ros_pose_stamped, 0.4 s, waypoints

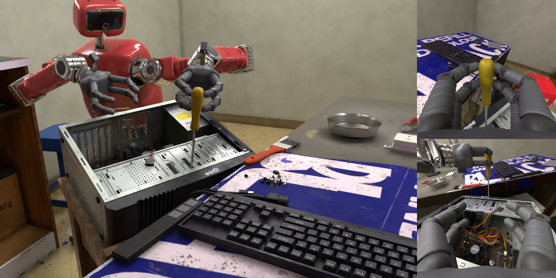R 584 411 866, 22 93 -31, 96 -27 -13, 70, tips 18 -43 146, 18 43 147, -18 43 147, -18 -43 147. L 673 682 908, 91 34 -25, 37 -92 11, 20, tips 18 17 145, 18 -18 145, -18 -17 146, -18 17 146. Camera 1417 1043 1104, -86 -39 -33, -41 91 -2
right_pose: {position: {x: 0.5843, y: 0.4108, z: 0.8665}, orientation: {x: -0.667, y: -0.459, z: -0.434, w: 0.395}}
right_gripper: {position: 0.0701}
right_thumb: {thumb_x: 0.0184, thumb_y: -0.0434, thumb_z: 0.1464}
right_index: {index_x: 0.0184, index_y: 0.0428, index_z: 0.1467}
right_middle: {middle_x: -0.0184, middle_y: 0.0428, middle_z: 0.1467}
right_ring: {ring_x: -0.0184, ring_y: -0.0428, ring_z: 0.1467}
left_pose: {position: {x: 0.6731, y: 0.6815, z: 0.9077}, orientation: {x: -0.768, y: -0.182, z: -0.610, w: 0.074}}
left_gripper: {position: 0.0196}
left_thumb: {thumb_x: 0.0183, thumb_y: 0.0174, thumb_z: 0.1455}
left_index: {index_x: 0.0184, index_y: -0.0181, index_z: 0.1453}
left_middle: {middle_x: -0.0184, middle_y: -0.0165, middle_z: 0.1456}
left_ring: {ring_x: -0.0184, ring_y: 0.0170, ring_z: 0.1455}

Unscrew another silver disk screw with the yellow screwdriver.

right_pose: {position: {x: 0.5841, y: 0.4108, z: 0.8663}, orientation: {x: -0.668, y: -0.460, z: -0.432, w: 0.395}}
right_gripper: {position: 0.0706}
right_thumb: {thumb_x: 0.0184, thumb_y: -0.0440, thumb_z: 0.1469}
right_index: {index_x: 0.0184, index_y: 0.0429, index_z: 0.1470}
right_middle: {middle_x: -0.0184, middle_y: 0.0429, middle_z: 0.1470}
right_ring: {ring_x: -0.0184, ring_y: -0.0429, ring_z: 0.1470}
left_pose: {position: {x: 0.6721, y: 0.6814, z: 0.9034}, orientation: {x: -0.756, y: -0.256, z: -0.579, w: 0.163}}
left_gripper: {position: 0.0046}
left_thumb: {thumb_x: 0.0184, thumb_y: -0.0090, thumb_z: 0.1321}
left_index: {index_x: 0.0194, index_y: 0.0189, index_z: 0.1243}
left_middle: {middle_x: -0.0174, middle_y: 0.0214, middle_z: 0.1236}
left_ring: {ring_x: -0.0174, ring_y: -0.0201, ring_z: 0.1245}
